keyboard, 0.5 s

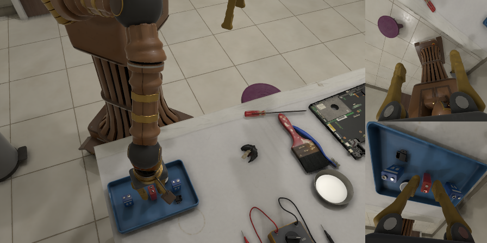R -79 749 311, -1 100 0, -92 -1 -40, 29. L 149 469 723, 0 100 0, -42 0 -91, 100. Camera 792, 1 81 59, 100 -1 0

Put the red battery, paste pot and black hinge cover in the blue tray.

R> a2 r61 w3 z28
